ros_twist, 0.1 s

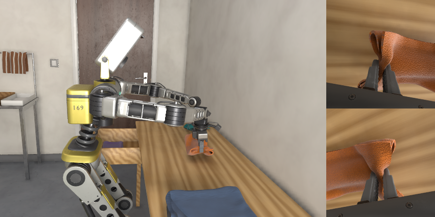R 535 -52 858, 12 14 -98, -9 -98 -15, 10. L 555 135 858, 9 -16 -98, -12 -98 15, 10. Base. Camera 171 -1209 1363, 13 96 -24, 99 -12 5

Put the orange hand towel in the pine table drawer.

right_twist: {linear: {x: -0.069, y: -0.008, z: 0.088}, angular: {x: -0.04, y: -0.02, z: -0.47}}
right_gripper: {position: 0.006}
left_twist: {linear: {x: 0.009, y: -0.019, z: 0.083}, angular: {x: 0.05, y: -0.03, z: -0.42}}
left_gripper: {position: 0.005}
cmd_vel: {linear: {x: 0.000, y: 0.000}, angular: {z: 0.00}}
